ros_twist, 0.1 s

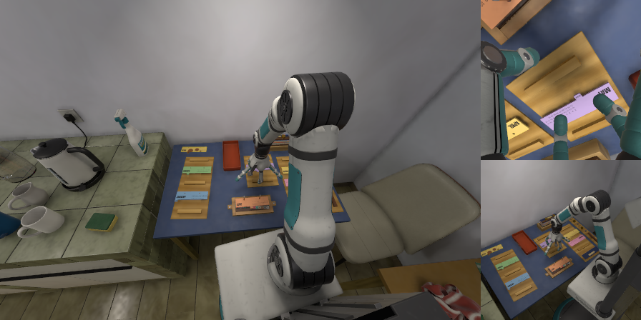R 493 -48 107, 0 1 -100, 99 -17 0, 80, tips 0 -48 147, 112 -37 130, 28 39 147, -28 39 146, -111 -36 130. Base. Camera 17 168 844, 62 -16 -77, -24 -97 0

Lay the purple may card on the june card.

twist: {linear: {x: 0.198, y: -0.119, z: -0.013}, angular: {x: 0.00, y: 0.00, z: 0.00}}
gripper: {position: 0.080}
thumb: {thumb_x: 0.000, thumb_y: 0.000, thumb_z: 0.000}
index: {index_x: 0.000, index_y: 0.000, index_z: 0.000}
middle: {middle_x: 0.000, middle_y: 0.000, middle_z: 0.000}
ring: {ring_x: 0.000, ring_y: 0.000, ring_z: 0.000}
little: {little_x: 0.000, little_y: 0.000, little_z: 0.000}
cmd_vel: {linear: {x: 0.000, y: 0.000}, angular: {z: 0.00}}
